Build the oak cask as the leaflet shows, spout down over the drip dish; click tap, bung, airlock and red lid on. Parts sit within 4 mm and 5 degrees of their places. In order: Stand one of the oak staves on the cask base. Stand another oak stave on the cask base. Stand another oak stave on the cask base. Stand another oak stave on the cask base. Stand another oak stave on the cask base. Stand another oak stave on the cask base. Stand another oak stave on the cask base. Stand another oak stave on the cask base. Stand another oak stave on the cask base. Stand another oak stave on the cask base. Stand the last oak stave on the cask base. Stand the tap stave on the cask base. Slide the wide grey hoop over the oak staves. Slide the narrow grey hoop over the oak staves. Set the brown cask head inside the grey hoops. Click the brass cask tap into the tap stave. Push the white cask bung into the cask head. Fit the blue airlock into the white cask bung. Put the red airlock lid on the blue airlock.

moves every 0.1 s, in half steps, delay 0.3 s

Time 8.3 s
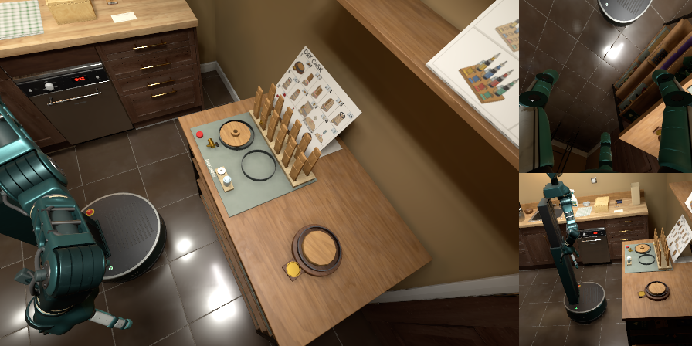C560 R427664254500600500583500555148t500416653i573542653m427542653e397625309

hold
R507512513502490498500t500506500i495497500m505497500
R520530534503474492500t500512500i490494500m510494500
R533550559502458486500t500511500i490494500m510494500
R537560578502446480500t500509500i491495500m509495500
R534562595503442475500t500506500i491495500m509495500
R526558606505444471500t500505500i491495500m509495500
R516548611509448469500t500505500i492495500m509495500
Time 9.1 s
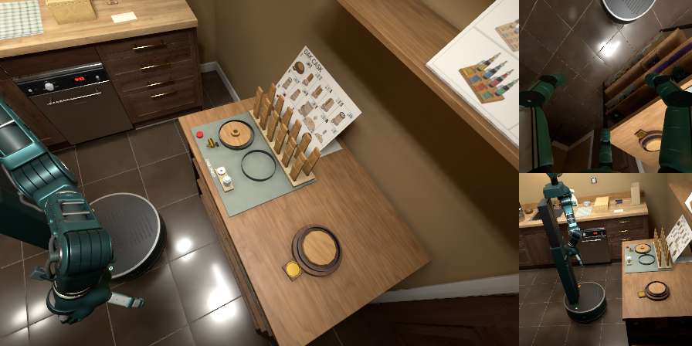C560 R432671263507600502569493572128t500428653i562536653m438536653e396635314

R507540616513454468500t500507500i497498500m503498500
R497530617515460468500t500508500i497498500m503498500
R489526620519466468500t500501500i494497500m506497500
R483518623521468470500t500510500i479488498m521488498
R479514621521470474500t500501500i500500499m500500499
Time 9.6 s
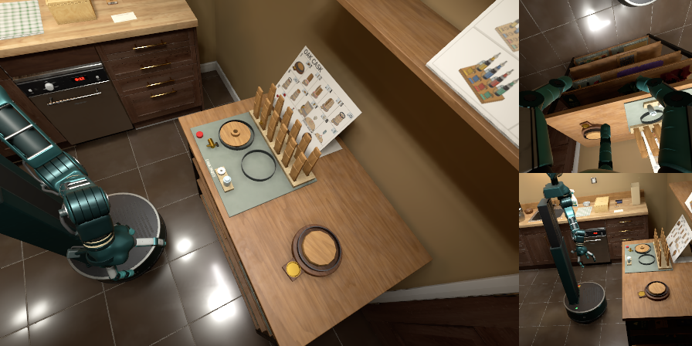C560 R437685295531593519522474594104t500439653i552530653m448530653e381664334

R475508619522472478500t500508499i495497499m505497499
R471506620524474479500t500498499i510506500m489506500
R469502618524476481500
R465502619525478485500t500496500
R462500617525476489500i503502500
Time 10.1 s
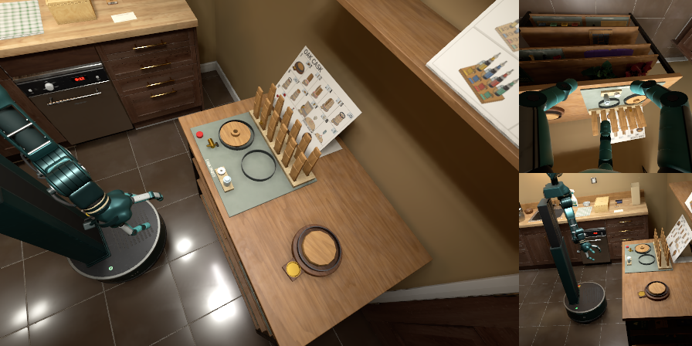C560 R432688327542579544489456589087t500446652i544525652m456525652e364676349

R462498617525476491500
R462496615525476493500
R460494613526474495500
R461494605524474495500
R464494594522478498500
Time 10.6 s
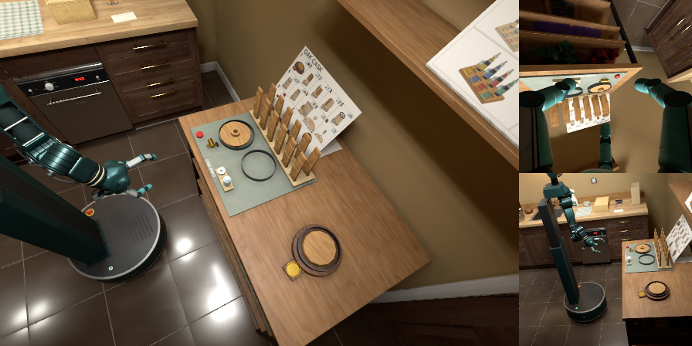C560 R423687355539565565468443576099t500442652i550529652m450529652e353680359

R470496576518482498500
R476496557514486498500
R486498536510490499500
R496498515
R500500502
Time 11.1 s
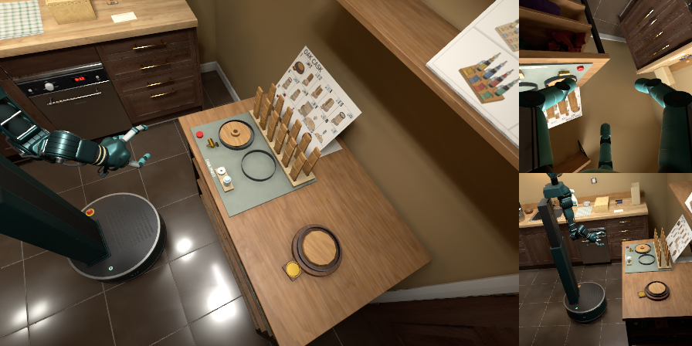C560 R412685382525550583452432555100t500442652i550529652m450529652e340681367

hold
hold
B500500497
B500500489
B500500478
B500500467
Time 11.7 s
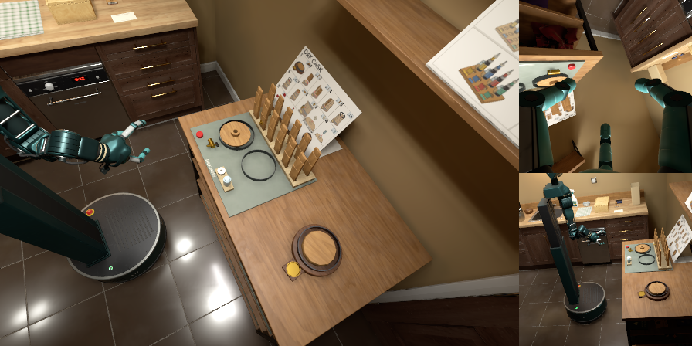C560 R412685384524548585451431553100t500442652i550529652m450529652e339681368

B500500457
R500500498 B500500447
B500500439
B500500431
B500500426
